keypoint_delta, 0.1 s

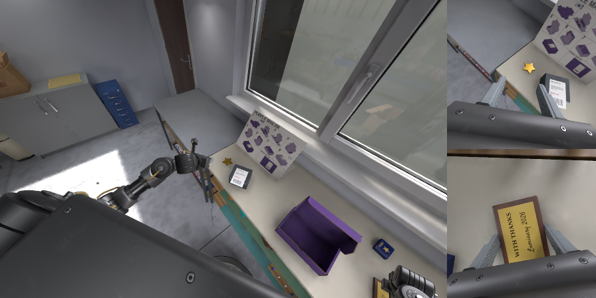R 674 847 -47, 29 93 -21, -59 0 -81, 84. L -92 606 484, 26 68 68, 93 0 -36, 60. Base. Camera 863, 0 74 67, 100 0 0

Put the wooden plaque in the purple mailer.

R495485500497499496505499504 B500500500
